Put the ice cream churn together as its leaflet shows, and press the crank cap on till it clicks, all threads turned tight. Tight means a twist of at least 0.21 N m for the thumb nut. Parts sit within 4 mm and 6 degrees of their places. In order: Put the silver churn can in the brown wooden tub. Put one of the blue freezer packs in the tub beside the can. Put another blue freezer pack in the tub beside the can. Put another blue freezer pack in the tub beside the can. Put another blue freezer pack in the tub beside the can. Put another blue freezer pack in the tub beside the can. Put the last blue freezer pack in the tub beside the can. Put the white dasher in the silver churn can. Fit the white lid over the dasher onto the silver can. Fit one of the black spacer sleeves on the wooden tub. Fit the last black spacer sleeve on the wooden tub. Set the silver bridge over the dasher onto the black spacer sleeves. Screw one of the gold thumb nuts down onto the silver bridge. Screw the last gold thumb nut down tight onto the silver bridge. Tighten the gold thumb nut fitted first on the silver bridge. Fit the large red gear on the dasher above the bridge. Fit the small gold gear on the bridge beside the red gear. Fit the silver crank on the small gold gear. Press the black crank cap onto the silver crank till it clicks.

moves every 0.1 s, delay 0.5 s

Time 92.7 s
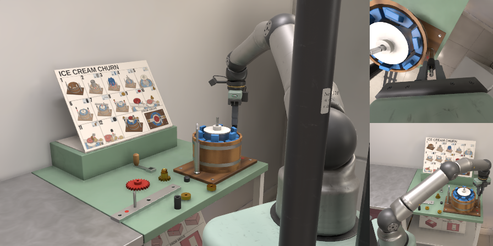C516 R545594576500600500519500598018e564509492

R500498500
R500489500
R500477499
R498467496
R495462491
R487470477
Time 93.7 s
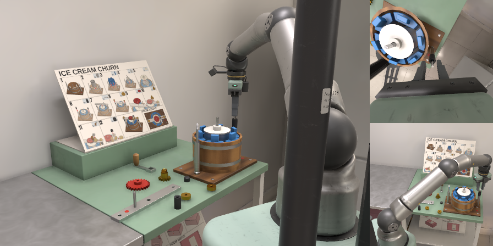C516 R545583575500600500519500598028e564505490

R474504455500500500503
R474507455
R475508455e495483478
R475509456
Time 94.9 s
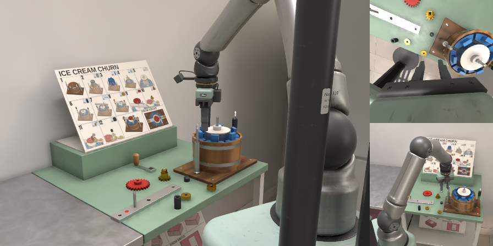C516 R515583519500600500519500598035e556472458

R480530463
R482534469
R485536474
R491532484
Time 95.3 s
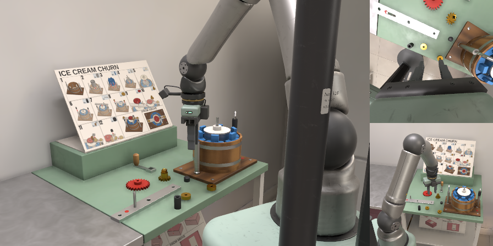C516 R503593498500600501519499598038e549470452

R496524493
R499513498
R500504499
hold
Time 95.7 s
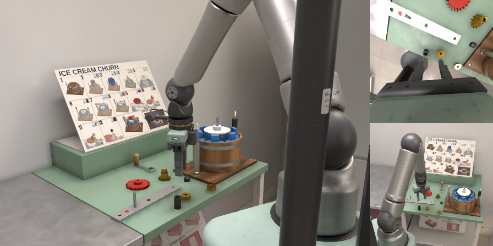C516 R496606484500600500519499598038e541473454

hold
hold
hold
R500512500
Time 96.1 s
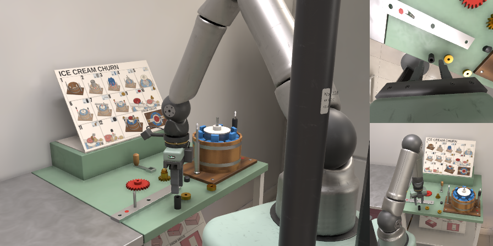C516 R494615481500600500519500598038e533478458

R500523500
R499525500
R500520500
R500511500
hold
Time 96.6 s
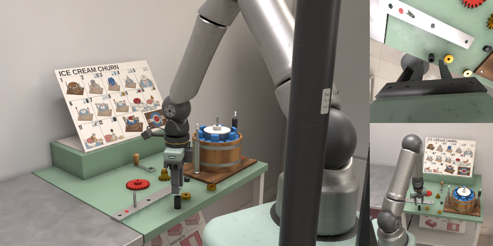C516 R495615481500600501519500598038e534477458

R500500500
R500500500500500500470
hold
hold
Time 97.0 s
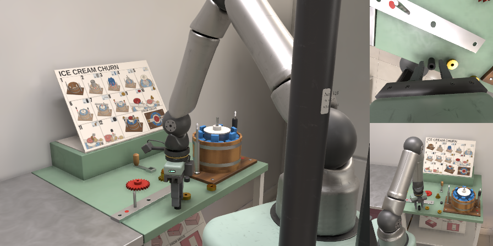C516 R495625481500600500519500598038e527484462

hold
hold
hold
R500489500
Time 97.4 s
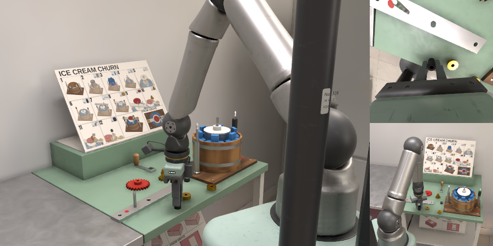C516 R495625481500600500519500598018e527484462

R500477501
R501464503
R502456506
R504454512
R506455519
R507458526
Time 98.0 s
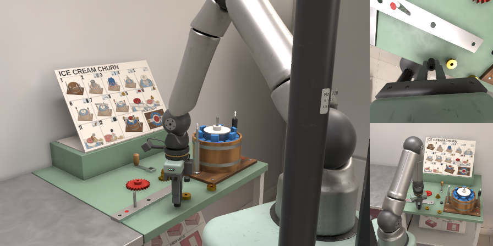C516 R495620481500600501519499598018e530481460

R509461530
R510464533
R511467536
R511470539
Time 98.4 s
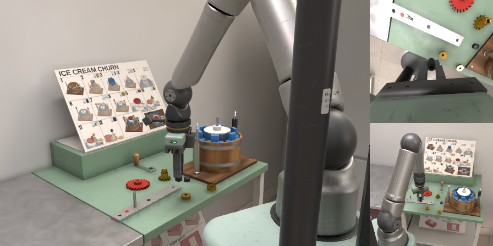C516 R496600487500600501519499598018e542471452

R512473541
R513476542
R513479543
R514485544
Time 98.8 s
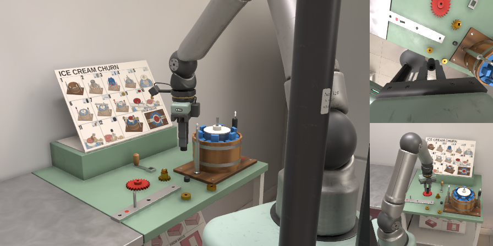C516 R499585499500600500519500598018e548469450

R513491543
R510501533
R506509520
R502507509
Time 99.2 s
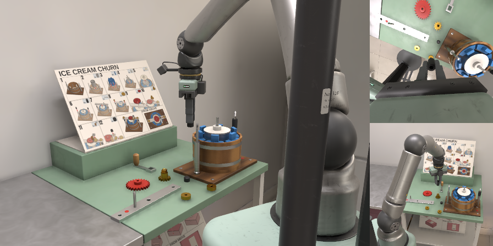C516 R505573517500600500519500598018e552470453

hold
R500500499
hold
R500501500
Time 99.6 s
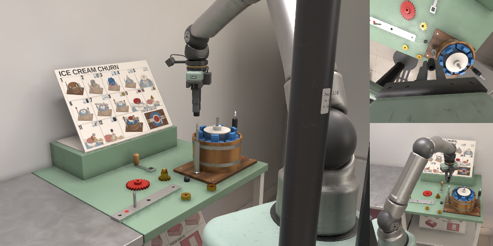C516 R509571534500600500519500598018e553476463

R500507500
R500513500
R500513499
R500510499
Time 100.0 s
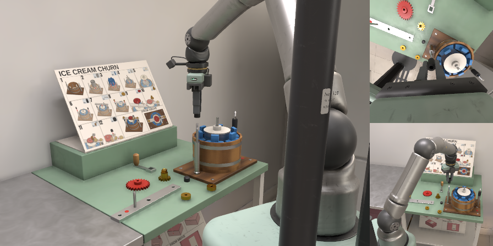C516 R509573535500600500519500598018e553477464

R500511500
R500515500
R500521500
R500524500
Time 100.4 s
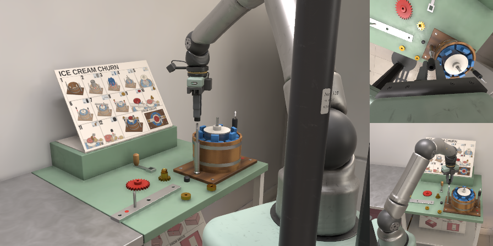C516 R510576535500600500519500598018e553478465

R500524500
R500522500
R500516500
R500509500
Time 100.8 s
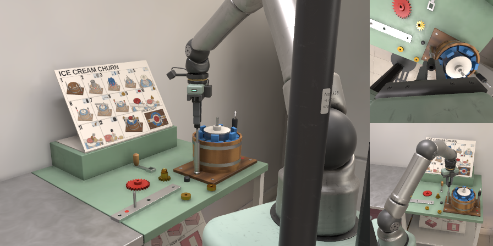C516 R509584535500600500519500598018e552480468

hold
R500501500
hold
hold
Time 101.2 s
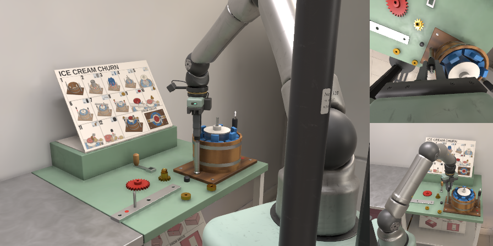C516 R509593535500600500519500598018e551483471

R500500500500500500510
hold
hold
hold
hold
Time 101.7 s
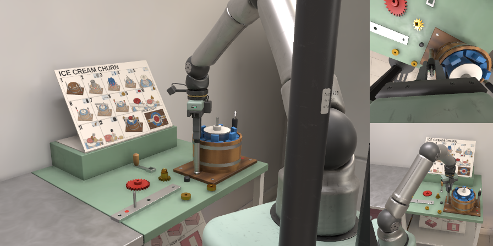C516 R509594535500600500519500598018e550484472

hold
R500498500
R500489500
R500478500e506493493
R499468498
R497463495499498500500
R486469483499493500500
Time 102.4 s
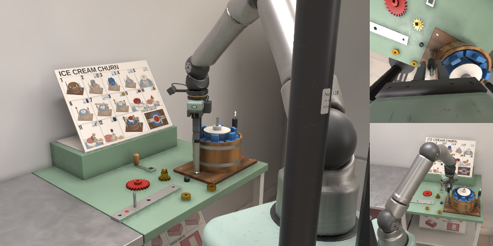C516 R509594535500600500519500598028e550484472

R476481471500488500503
R470495464500483500500
R470507463500480500506
R471515465500478500500
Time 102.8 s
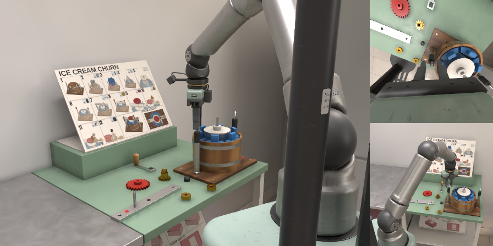C516 R509583534500600500519500598028e552481469

R470520464500477500506
R472524466500476500500
R474528468500475500506
R476531470500475500500
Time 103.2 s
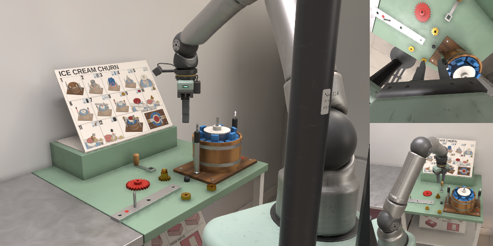C516 R499577521500600500498500600037e551475461

R477533472500476500505
R479537475499478500500
R482541478499480500500
R486542483500484501500
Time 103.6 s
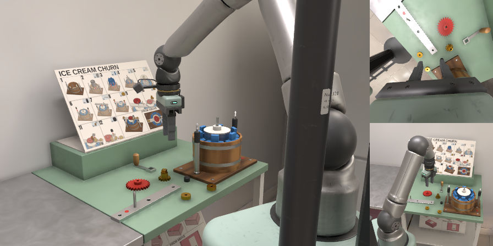C516 R485588504500600500458500591049e545476461

R490542487501487501500
R494535493500493500500
R497524497500498500500
R500512500
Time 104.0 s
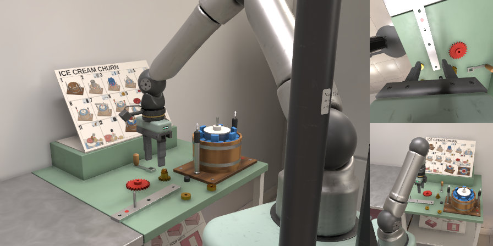C516 R477602493500600500432501573054e538481465

hold
hold
hold
hold
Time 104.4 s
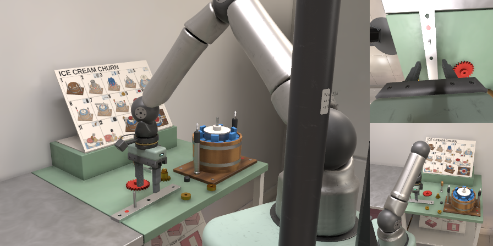C516 R473619488500600500421500562054e529490471

R500509499
R500518499
R499519500
R499514500
R500508500
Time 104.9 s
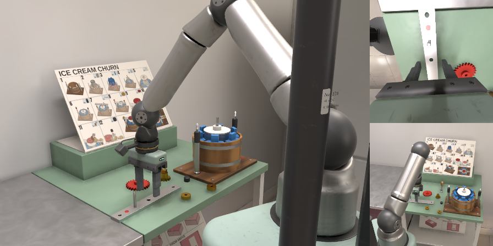C516 R473621488500600500421500562054e528492471

hold
hold
R500499500500500500468
hold
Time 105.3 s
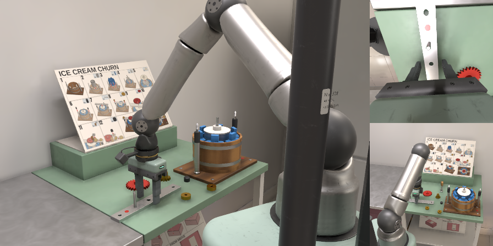C516 R473627488500600500421500562054e525495473

hold
hold
hold
hold
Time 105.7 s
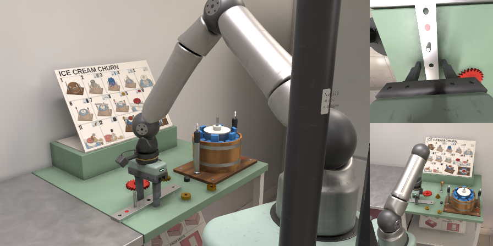C516 R473629488500600500421500562054e524497474

R500489500
R500475500
R500462500
R501453501500501500500
R505450506500508500500
R510453512500517500500
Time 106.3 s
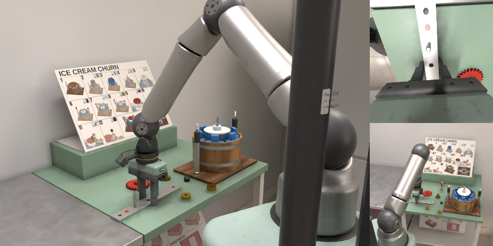C516 R473627488500600500421500562036e525495473

R515461518499526500500
R519468522499533500500
R520475524500535500500
R519479524500536500500
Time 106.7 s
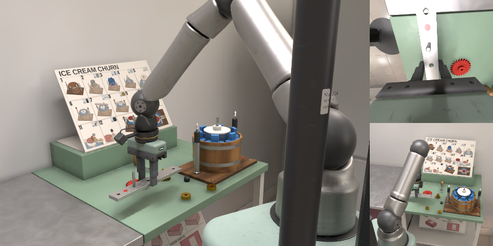C516 R474608489500600500425499566036e534484467

R519482522500536499500
R518484522500536499500
R518486521500536500500
R518487521500536500500e506498499
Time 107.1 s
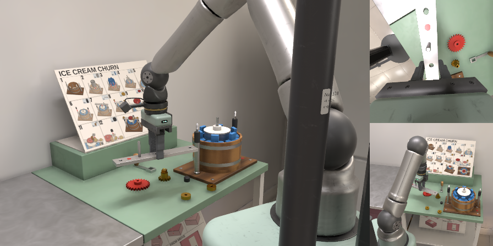C516 R481593499499600500463500593036e541477461

R518488521500536500500
R518489522500536500500
R518489521500535500500
R517490521501535500500
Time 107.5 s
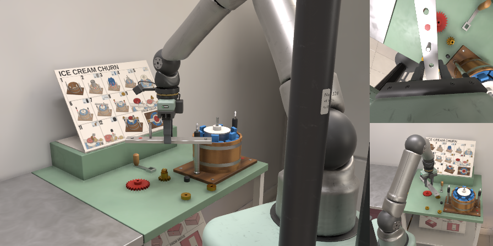C516 R488586507500600500512500599036e542475458

R518491521500536500500
R518491522500536500500
R519491523500536500500
R519492523500536500500
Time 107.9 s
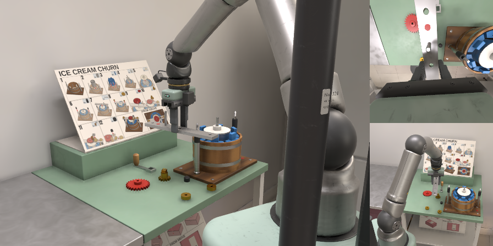C516 R497581518500600500568501573036e544474458

R521493524500536500500
R522493526500536500500
R524493528500536499500
R525495530500535499500
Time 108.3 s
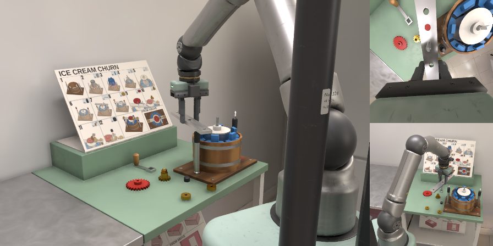C516 R504578527500600500595500532036e544475458

R527497533501532500500
R529500534501527500500
R523506526500516500500
R514510516
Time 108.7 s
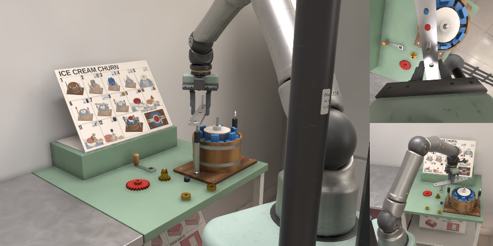C516 R515574540500600500595500469036e543478463

R506506508501500500500
hold
hold
hold
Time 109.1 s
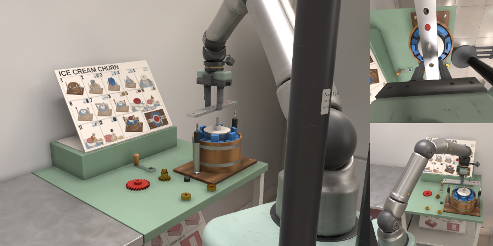C516 R526575554500600499576500435036e544485471

R501506499
R501513499500501500500
R501513500
R500509500
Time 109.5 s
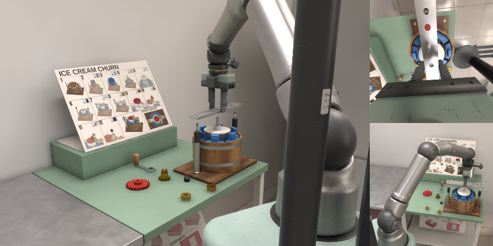C516 R527577556500600500576500435036e544486473

R500507499
R500506500
R500503500
hold
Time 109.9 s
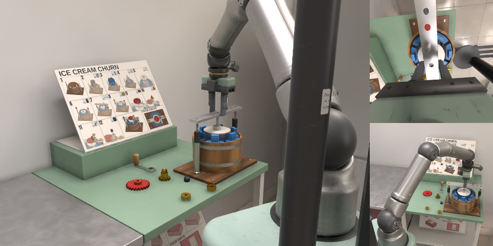C516 R528581556500600500575500434036e544487474

R500499500
hold
R500500500
R500502500
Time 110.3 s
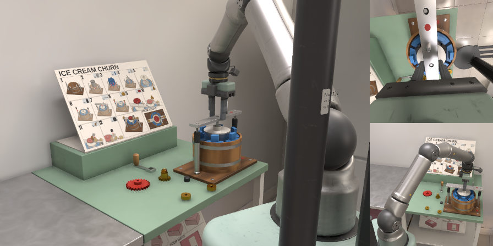C516 R528584556500600500575500434036e544488475

R500505500
R500505501
R500504500
R500503500
R500502499
R500504500
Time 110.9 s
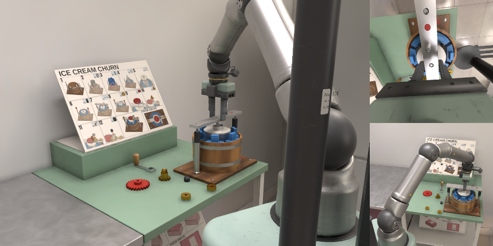C516 R528584556500600500575500434036e544488475

R500505500
R500504500
hold
hold
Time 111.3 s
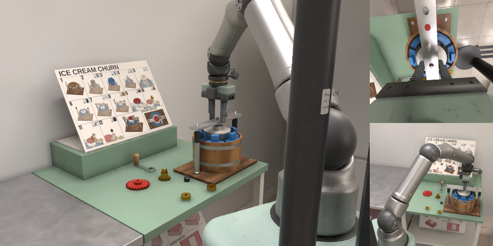C516 R528587556500600500575500434036e543489476

hold
R500500500500500500510
R500500500500500500508
hold
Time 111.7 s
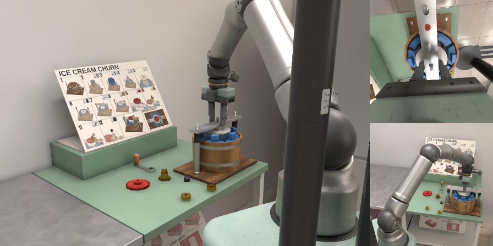C516 R527588556500600500575500434036e543490476

hold
R500498499
R500489498500498500500
R499478495500496500500
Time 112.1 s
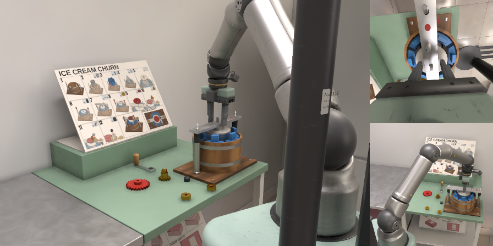C516 R527588556500600500575500434046e543490476

R497471483500489500500
R494471469499481500500
R492485458500475500500
R491503453500472500500
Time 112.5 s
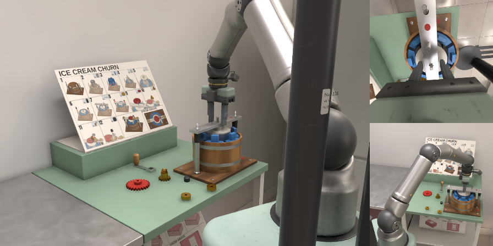C516 R527588556500600500576500434044e543490476

R491518453499469500500
R492527456499467500503
R493533460500467500500
R493537464500468500500
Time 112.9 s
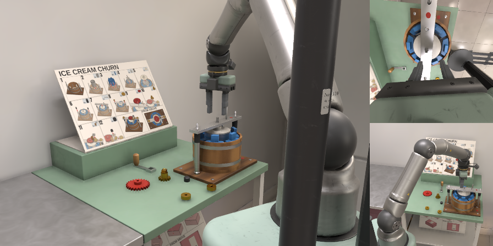C516 R526576546500600500588500452044e545481468

R494542470499469500500
R496546475499471500500
R497548480500476500500e498515522
R497547486500481500500e496519524
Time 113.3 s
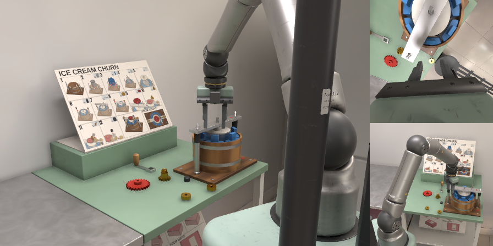C516 R522587523500600500600500506047e548473457

R498538492500489500500e494518521
R499527496
R500513499
hold
